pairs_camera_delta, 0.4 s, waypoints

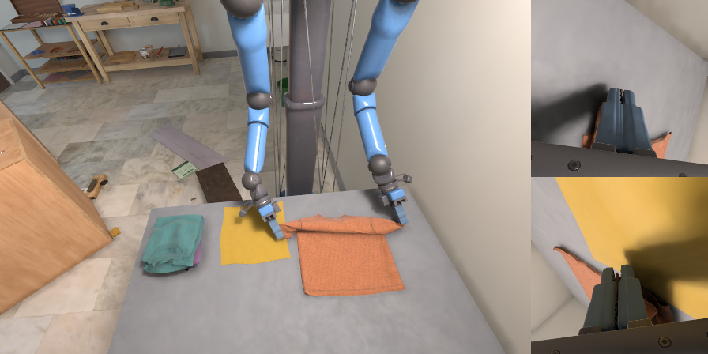R 51 213 911, 45 89 2, 0 -2 100, 7. L 508 161 917, 39 92 2, 0 2 -100, 3. Base. Camera 1643, -6 -68 -73

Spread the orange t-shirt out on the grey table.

R: position x=+0 y=+0 z=+0 grip=-1 | L: position x=+0 y=+0 z=+1 rotation rx=+0.1 ry=+0.0 rz=+0.0 grip=+2 | base forward=-6 left=+0 turn_left=+0.0
